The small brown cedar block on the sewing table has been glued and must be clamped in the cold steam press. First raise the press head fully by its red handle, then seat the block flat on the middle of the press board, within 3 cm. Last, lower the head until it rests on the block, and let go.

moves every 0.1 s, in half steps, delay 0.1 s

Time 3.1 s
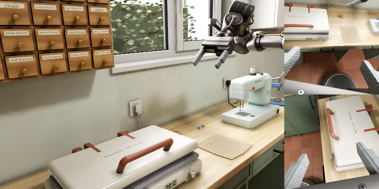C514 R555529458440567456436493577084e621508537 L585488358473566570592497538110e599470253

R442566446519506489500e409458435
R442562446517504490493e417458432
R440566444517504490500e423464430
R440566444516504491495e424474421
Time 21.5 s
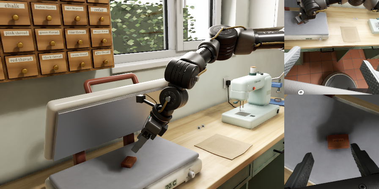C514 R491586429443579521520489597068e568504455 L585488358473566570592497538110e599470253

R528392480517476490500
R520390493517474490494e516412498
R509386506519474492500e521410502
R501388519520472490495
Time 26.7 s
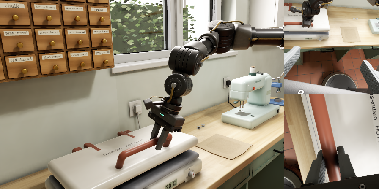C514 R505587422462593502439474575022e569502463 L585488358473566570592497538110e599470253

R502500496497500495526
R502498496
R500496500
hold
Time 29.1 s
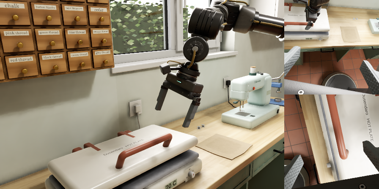C514 R519561418464593500438476575110e573482468 L585488358473566570592497538110e599470253

hold
hold
hold
hold
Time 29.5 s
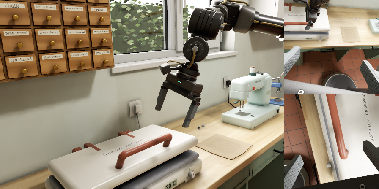C514 R519561418464593500438476575110e573482468 L585488358473566570592497538110e599470253

hold
hold
hold
hold
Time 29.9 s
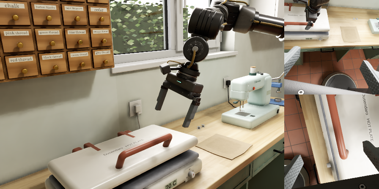C514 R519561418464593500438476575110e573482468 L585488358473566570592497538110e599470253

done
